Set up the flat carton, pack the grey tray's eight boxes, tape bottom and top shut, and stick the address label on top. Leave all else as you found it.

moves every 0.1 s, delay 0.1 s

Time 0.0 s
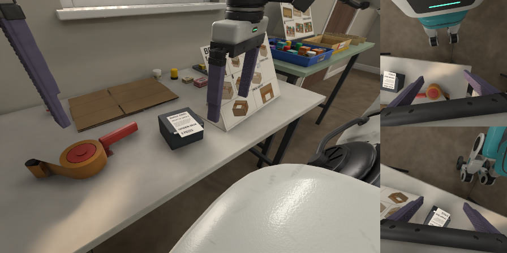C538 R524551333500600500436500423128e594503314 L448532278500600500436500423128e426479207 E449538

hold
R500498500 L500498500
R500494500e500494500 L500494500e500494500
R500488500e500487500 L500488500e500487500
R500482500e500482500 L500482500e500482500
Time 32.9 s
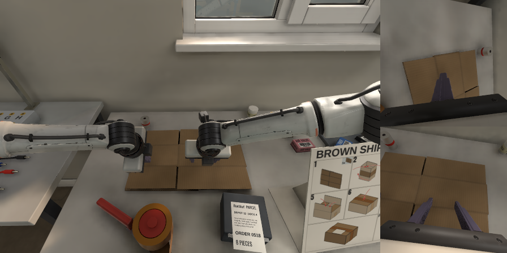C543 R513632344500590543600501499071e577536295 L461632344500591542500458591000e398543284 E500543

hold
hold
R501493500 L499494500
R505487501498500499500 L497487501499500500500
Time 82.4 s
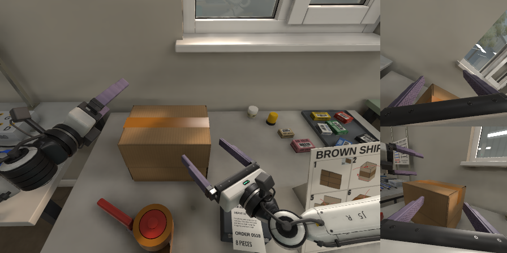C543 R510598329446511583584508553125e614557270 L448571352529501596575438477124e373570238 E500543

L516531470512511527500
L514538466508512527500
L512543462506513527500e490486479
L510544461504513526500
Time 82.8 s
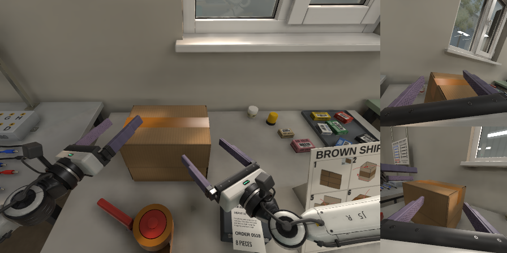C543 R510598329446511583584508553125e614557270 L453586338544503590587472459124e370568228 E500543

L506536468502511521500
L504529476500508515500
L503533485497505511500
L501532495
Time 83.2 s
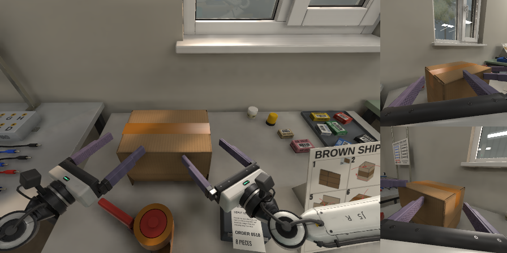C543 R510598329446511583584508554125e614558271 L455590330553504585585487448123e368564224 E500543

L499531498
hold
L498529497
L498525497
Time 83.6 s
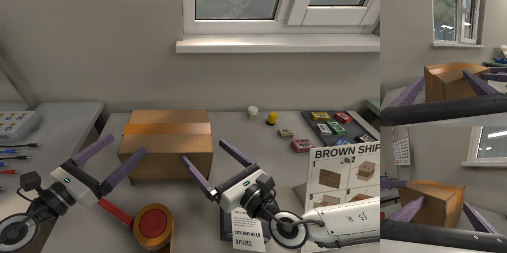C543 R510598329445511583584508554125e614558271 L456590329553504585584486448123e368565224 E500543

L498520497
L498512497
L498504496
L498499493
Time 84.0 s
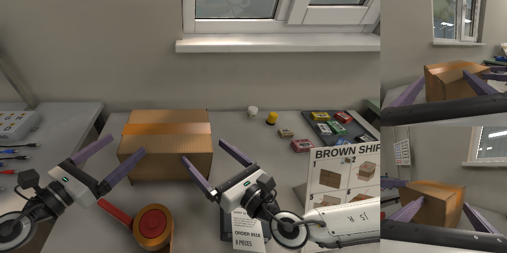C543 R510598328445511583584508554125e614557270 L456590328553508584585488448124e366560224 E500543

L497495492
L497493493
L499492494
L500496497
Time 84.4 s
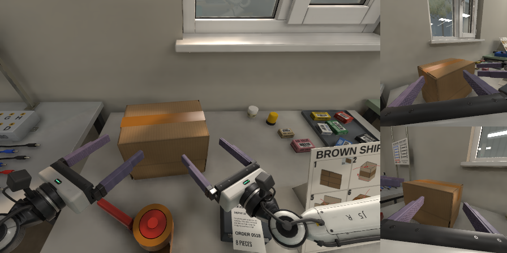C543 R510597329446511583584508553125e614557270 L455587324553512584585492448124e364553224 E500543

L500499499
hold
hold
R499500506500498500500 L500505505500498500500
R499500513500496500500 L499511510500496500500
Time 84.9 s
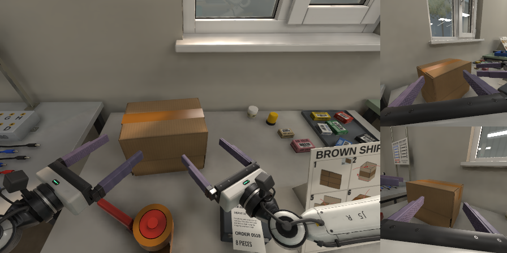C543 R510598330445511583584508554125e614557270 L455588325552512585586493449124e365554224 E500543

R499501520500495500500 L499518516500494500500
R498501523501494500500 L499523519501493500500
R496507522503494500500 L501525518503495500500
R494513518506496500500 L503526516506496501500
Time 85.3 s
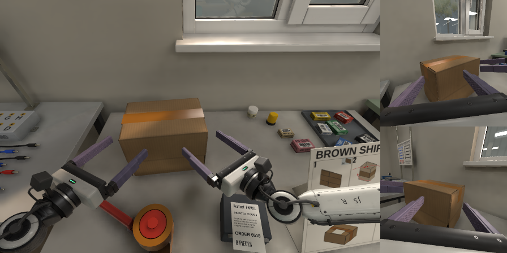C543 R508600340438509578578506562125e614555271 L455599333544509590590494457124e370569225 E500543

R491518513508498501500 L506524514508498501500
R488518509509500501500 L510520512508499501500
R485512506506500501500 L513513510505500501500
R484505504e484506510 L514505508
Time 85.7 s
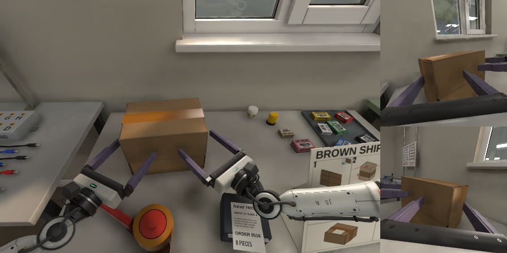C543 R502606344437499578578500563125e606564274 L460606338543500590590500457124e380584226 E500543

R488500502 L511500505501500500500
R492498499500501499500 L509498502500501500500
R494492494499501500500 L509493498499503500500
R495486492498501500500 L509487497498505500500
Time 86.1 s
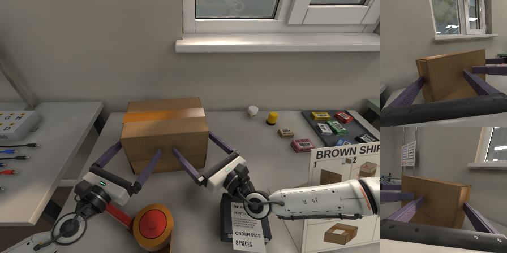C543 R501604344440501580580501560127e604564276 L462604339542501591591500458125e382586227 E500543

R495483493495501500500 L508483499495505499500
R495482496491500500500 L508481501491505499500
R495481498489499500500 L508480502489505499500
R495479499488498499500 L508480502487506499500
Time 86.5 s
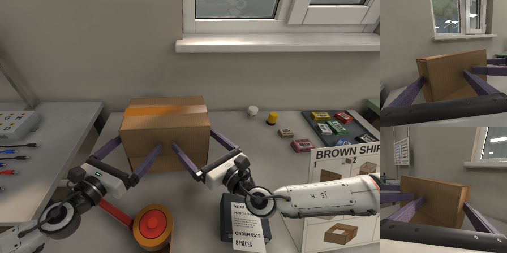C543 R502598343444510582583507555127e606558277 L463598340544511589590494456125e376576233 E500543

R494479499486498499500 L507480503486506498500
R494480499485498500500 L507481503486505498500
R495483499485498500500 L508483503485505499500
R495485500485498500500 L508485503484506499500
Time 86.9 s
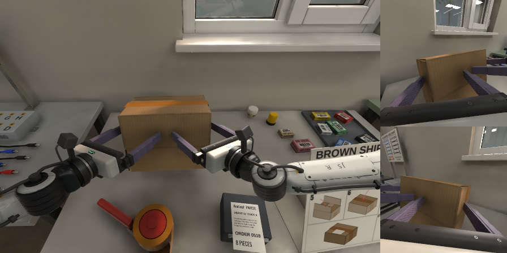C543 R503590345446529579584518550127e608544279 L463590342547529583588483456125e371560244 E500543

R494486501485499500500 L507486504484506498500
R494487501484499501500 L507487504484505498500
R494488503483498501500e492456503 L507489505484504498500
R494490506482497501500 L507491507483503498500
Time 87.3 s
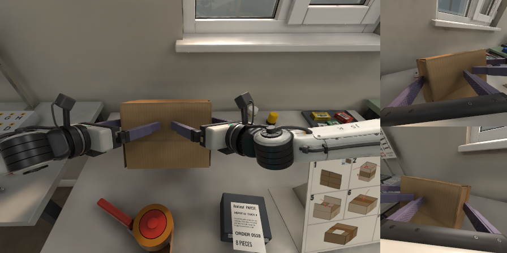C543 R503585347449550570586530542127e606527281 L463585346549550571587470461125e370547252 E500543

R493492506482496501500 L506492508482503498500
R494494506482497501500 L507493507483503498500
R494496506484498501500e476457500 L507496506485503498500
R494497505487498501500e475466500 L507499505486502498500
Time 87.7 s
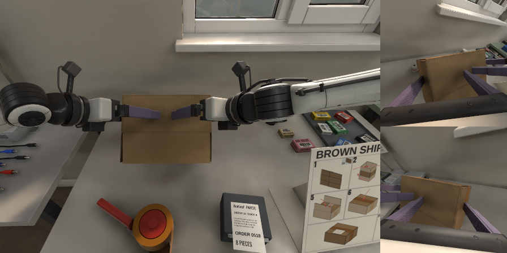C543 R503584351449565556586539534127e597507281 L464584350550565558587462468125e374541260 E500543

R494498505489497502500e478476500 L507500505488502498500
R494497506491498502500e488493502 L507499505490502498500
R494498508490499502500 L506501506489502497500
R494503508486498502500 L506504507486502497500
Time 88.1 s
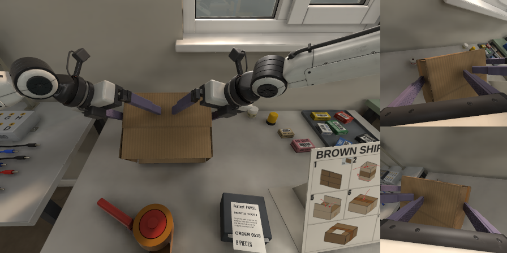C543 R503584354449574545586543527127e592503283 L464584353550574545586456475125e379540267 E500543

R494507510482498502500 L506508510482502498500
R494512512478499502500 L506512513479501498500
R493515513478499503500 L506515513478501497500
R493517512479499503500e465533519 L506517512479501497500
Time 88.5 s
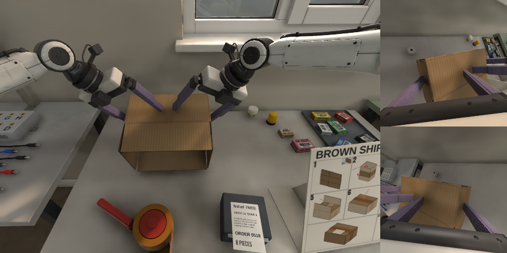C543 R503591360449585517586550510127e586519291 L464591359551584518586450492125e391540280 E500543

R493517510482499503500 L506517511482501497500
R493516508486499503500 L506517508486501497500
R494516504490499503500 L505516504490501497500
R498514501 L502514501
